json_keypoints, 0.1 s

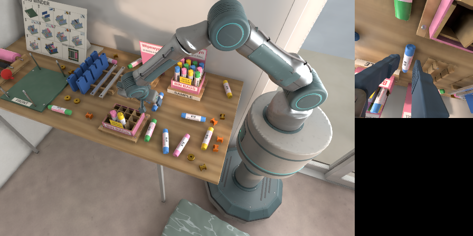R 623 86 56, 1 -49 -87, 100 2 0, 34. Base. Camera 293 681 827, 18 -56 -80, -94 -34 2
{"arm": {"points": [622.1, 144.1, 160.6, 596.7, 85.4, 55.6, 650.2, 86.3, 55.7]}, "base": [0.0, 0.0, 0.000]}

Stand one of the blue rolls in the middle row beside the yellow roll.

{"arm": {"points": [620.8, 142.9, 154.2, 595.1, 84.1, 49.4, 648.6, 85.2, 49.3]}}
